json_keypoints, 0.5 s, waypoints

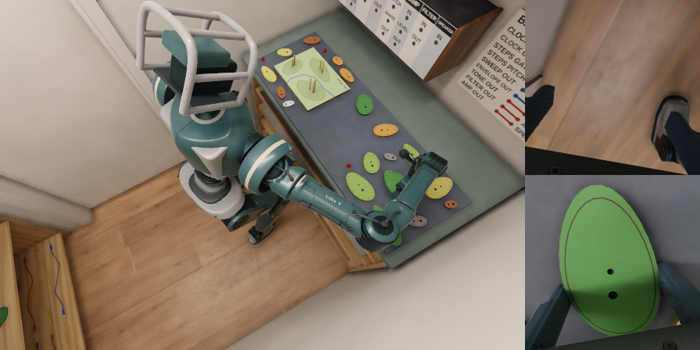R 399 -540 830, 0 0 -100, 99 -13 0, 84. L 153 362 340, 0 1 -100, 0 -100 -1, 110. Base. Camera -138 -457 1773, 21 32 -92, 71 -70 -8
{"right": {"points": [399.3, -539.9, 950.2, 347.7, -533.4, 830.2, 450.9, -547.1, 830.2]}, "left": {"points": [152.5, 361.6, 459.7, 152.9, 297.3, 339.3, 152.9, 427.3, 340.1]}, "base": [0.0, 0.0, 0.000]}

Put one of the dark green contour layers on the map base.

{"right": {"points": [404.3, -384.7, 1034.7, 357.9, -380.8, 914.7, 450.8, -388.6, 914.8]}, "left": {"points": [152.5, 361.7, 459.6, 152.9, 297.4, 339.2, 152.9, 427.4, 340.0]}, "base": [-0.1, -0.1, 0.000]}
